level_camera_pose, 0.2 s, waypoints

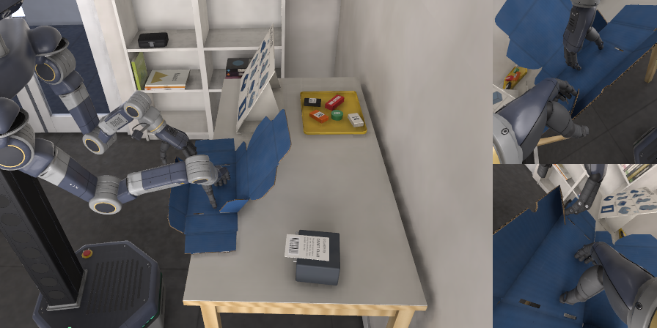R -143 952 974, 15 99 0, 4 -1 100, 84, tips 15 -4 124, 19 96 125, 4 95 125, -13 97 122, -28 97 106. L -275 909 1087, -7 100 2, -99 -7 15, 72, tips 15 -3 125, 22 -90 125, 4 -91 125, -12 -91 122, -27 -93 108. Base. Camera 1768, -3 65 76, 100 5 0
R464738493515599500504499600084t500500500i500500500m500500500r500500500l500500500 L431727522493600502401493515072t500500500i500500500m500500500r500500500l500500500 B500500500

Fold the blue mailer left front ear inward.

R464742493514599501503499600069t500504500i502499501m500499500 L438720522495600501403494522073t500499500
